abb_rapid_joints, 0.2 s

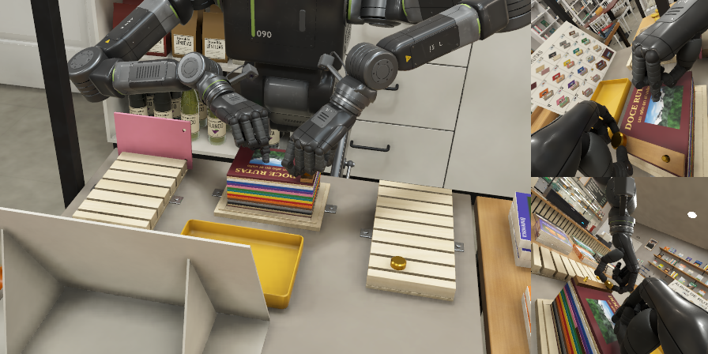R joints 66 32 -66 118 -151 43 -142, 497 58 884, 36 44 -82, 52 64 57, 0, tips 21 44 80, 17 48 125, 6 44 74, -10 40 66, -22 38 59. L joints 124 47 -121 105 97 -38 12, 536 152 884, 0 -1 -100, -73 69 -1, 10, tips 18 -29 105, 18 -65 107, 7 -43 70, -10 -40 62, -21 -40 56. Torso joints 188. Camera 1547 304 1531, -82 -19 -54, -24 97 2
T_ROB_R: MoveAbsJ [65.6,32.2,-66.2,118.0,-150.9,43.3,-141.9], vmax, fine, tool0;
T_ROB_R: g_MoveTo 0.0;
T_ROB_R: Set_thumb [21.2,44.3,80.3];
T_ROB_R: Set_index [17.1,48.0,124.6];
T_ROB_R: Set_middle [5.9,44.0,74.3];
T_ROB_R: Set_ring [-10.1,39.9,66.4];
T_ROB_R: Set_little [-21.9,38.4,59.4];
T_ROB_L: MoveAbsJ [124.3,47.3,-120.5,104.6,97.0,-38.4,11.6], vmax, fine, tool0;
T_ROB_L: g_MoveTo 9.9;
T_ROB_L: Set_thumb [18.0,-29.1,105.2];
T_ROB_L: Set_index [17.6,-64.5,107.2];
T_ROB_L: Set_middle [6.6,-43.5,69.6];
T_ROB_L: Set_ring [-9.7,-40.3,62.1];
T_ROB_L: Set_little [-20.8,-39.5,55.8];
Set_torso [187.6];

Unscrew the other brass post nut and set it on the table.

T_ROB_R: MoveAbsJ [64.6,31.8,-67.6,116.4,-151.2,43.4,-142.3], vmax, fine, tool0;
T_ROB_R: Set_thumb [21.4,43.8,80.2];
T_ROB_R: Set_index [21.0,30.6,116.2];
T_ROB_R: Set_middle [5.9,44.0,74.2];
T_ROB_R: Set_ring [-10.1,40.3,67.1];
T_ROB_R: Set_little [-21.9,38.4,59.3];
T_ROB_L: MoveAbsJ [126.3,46.0,-122.5,107.7,85.3,-40.1,32.4], vmax, fine, tool0;
T_ROB_L: g_MoveTo 0.0;
T_ROB_L: Set_thumb [18.4,-38.6,102.0];
T_ROB_L: Set_index [19.6,-52.5,101.9];
T_ROB_L: Set_middle [6.6,-43.5,66.6];
T_ROB_L: Set_ring [-9.7,-40.3,59.1];
T_ROB_L: Set_little [-20.8,-39.5,53.8];
